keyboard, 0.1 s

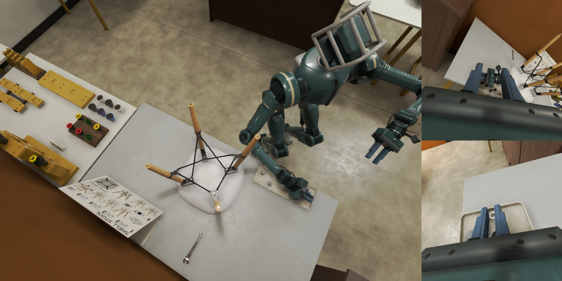R 454 1262 206, 74 53 -42, -50 1 -86, 12. L 625 949 317, -61 37 -70, -78 -45 44, 34. Base. Camera 2003, -5 91 40, 100 6 0

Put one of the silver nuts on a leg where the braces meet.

R> d3 r10 w9 i1 l1 x12
